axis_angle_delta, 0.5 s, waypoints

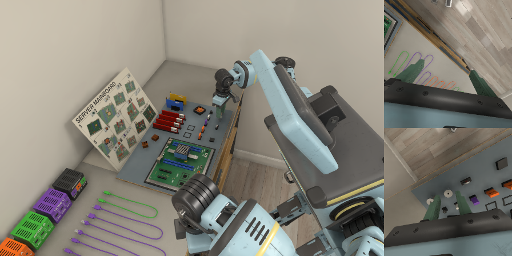R 247 -525 66, 0 0 -100, 70 71 0, 37. L 525 199 299, 0 0 -100, 0 100 0, 110. Base. Camera 585 462 947, -14 -71 -69, -98 18 0

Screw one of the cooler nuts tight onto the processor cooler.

right position: 0.1 0.1 -2.5; rotation: 0.78 -0.61 -0.14 0.5
left position: 0.0 0.0 0.1
base: 0.0 0.0 0.0
